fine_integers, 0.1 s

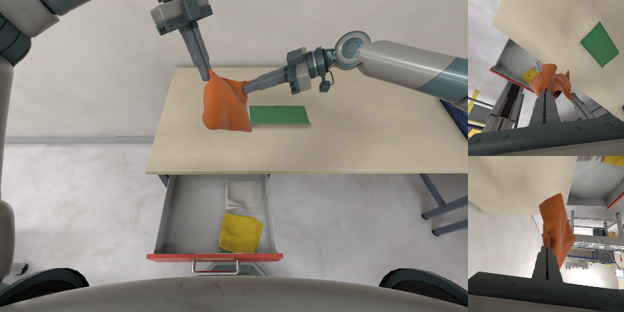R 618 -44 1157, 14 88 -46, -99 16 1, 2. L 605 71 1204, -28 -31 -91, 74 -68 1, 3. Base. Head 0 55. Camera 129 -1 1508, 57 0 -82, 0 -100 0
61839,-4431,115708,-14044,16534,8600,195,60493,7139,120377,26664,11694,-5719,273,0,0,0,6,9594

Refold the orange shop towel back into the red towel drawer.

61751,-4779,117598,-15784,17641,7692,40,60642,7637,119316,24595,13315,-6798,527,2,2,2,3,9592
